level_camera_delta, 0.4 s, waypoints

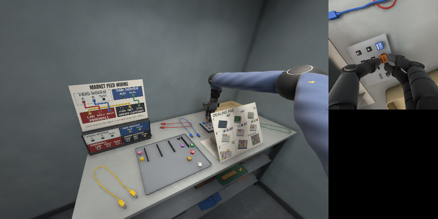R 396 523 819, 0 100 3, 9 -3 100, 11, tips 0 -18 176, 15 18 178, -15 13 177. Base. Camera 594, 0 46 89, 100 0 0

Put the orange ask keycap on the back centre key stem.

R501513500500500500489t500504499i500494498m500499500 B500500500
